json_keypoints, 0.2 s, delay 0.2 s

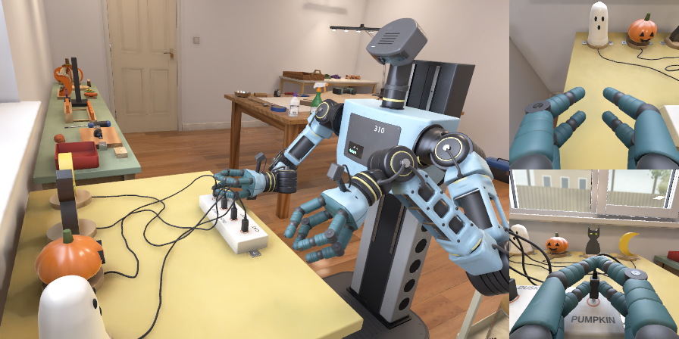R 558 -85 828, 100 1 10, 0 -100 6, 0, tips 19 -1 130, 19 7 133, -19 11 130, -19 -11 130. L 556 294 873, 82 0 -57, 0 -100 0, 22, tips 18 19 131, 19 -19 131, -19 -19 131, -19 19 131. Base. Camera 871 679 1187, -45 -82 -35, -89 46 7
{"right": {"points": [439.0, -85.7, 816.5, 558.5, -75.1, 827.5, 558.5, -95.0, 828.7], "thumb": [18.9, -0.6, 130.4], "index": [18.6, 7.4, 132.8], "middle": [-18.6, 11.1, 130.2], "ring": [-18.6, -10.5, 130.0]}, "left": {"points": [457.2, 294.3, 941.2, 556.0, 273.5, 873.0, 555.9, 315.1, 872.9], "thumb": [18.2, 18.7, 131.4], "index": [18.6, -19.0, 130.9], "middle": [-18.6, -19.0, 131.3], "ring": [-18.6, 19.0, 131.3]}, "base": [0.0, 0.0, 0.000]}

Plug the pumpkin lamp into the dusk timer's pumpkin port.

{"right": {"points": [440.2, -85.3, 803.5, 559.6, -74.7, 814.5, 559.6, -94.7, 815.7], "thumb": [18.1, 35.0, 97.7], "index": [18.6, -42.8, 74.5], "middle": [-18.6, -36.5, 81.7], "ring": [-18.6, 36.6, 81.6]}, "left": {"points": [456.9, 294.4, 941.3, 555.7, 273.4, 873.1, 555.6, 315.3, 873.0], "thumb": [18.2, 18.1, 131.4], "index": [18.6, -19.8, 131.1], "middle": [-18.6, -19.6, 131.1], "ring": [-18.6, 19.5, 131.2]}, "base": [0.1, 0.0, 0.000]}
